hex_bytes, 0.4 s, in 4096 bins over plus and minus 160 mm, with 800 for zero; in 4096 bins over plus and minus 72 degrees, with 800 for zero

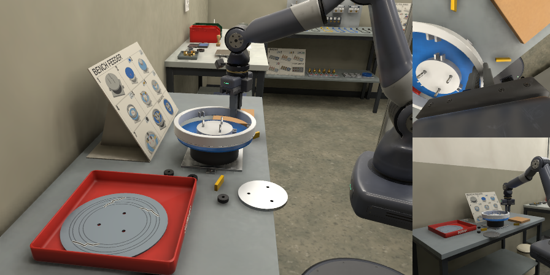R 95 375 986, 1 100 0, 60 -1 80, 11. Camera 479, 1 42 91, 100 -1 0

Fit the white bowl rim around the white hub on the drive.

801804845800800800FFF
